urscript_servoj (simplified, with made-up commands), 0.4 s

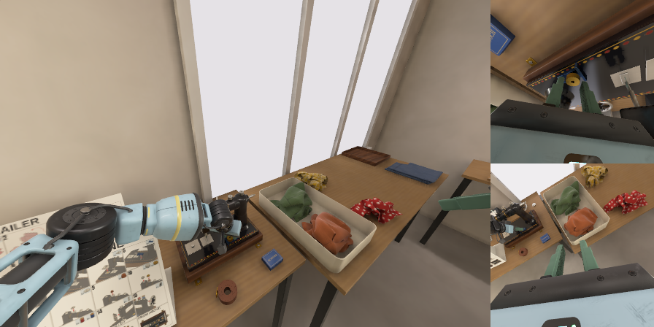R joints 132 96 -89 128 -86 78 22, 376 -409 1249, 66 17 -73, 24 -97 -1, 30. L joints 92 17 -107 74 -112 55 -124, 587 73 892, 38 -9 -92, 21 98 -1, 31. Torso joints 508. Base. Camera 118 2 1463, 89 2 -45, 2 -100 0
right: servoj([2.3087, 1.6695, -1.5463, 2.2417, -1.4984, 1.3546, 0.3773])
right: rq_move(186)
left: servoj([1.6022, 0.2938, -1.8714, 1.2949, -1.9611, 0.9533, -2.1559])
left: rq_move(182)
set_torso([0.508])
set_base([0.000, 0.000, 0.0000])

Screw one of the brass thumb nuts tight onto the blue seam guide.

right: servoj([2.3083, 1.6705, -1.5466, 2.2405, -1.4981, 1.3544, 0.3751])
left: servoj([1.5957, 0.2274, -1.8624, 1.2464, -2.0096, 1.0880, -1.8081])
set_base([0.000, 0.000, -0.0001])
